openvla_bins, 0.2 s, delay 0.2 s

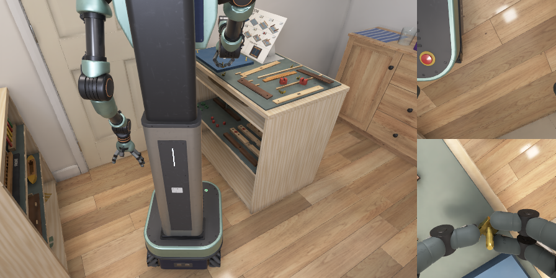R 84 -418 1492, -2 87 49, -100 -4 2, 9, tips 0 -14 129, 12 11 131, -12 12 131. L -417 120 1338, -6 78 62, -100 -7 -1, 126, tips 0 75 145, 12 -74 147, -12 -74 147. Base. Camera 1480, 0 -78 -62

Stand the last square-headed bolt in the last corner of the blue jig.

128 128 128 128 128 128 0 128 128 129 128 128 128 128 128 128 128 128 128 128 128 128 255 128 128 128 128 128 128 128 128 128 159 159 116
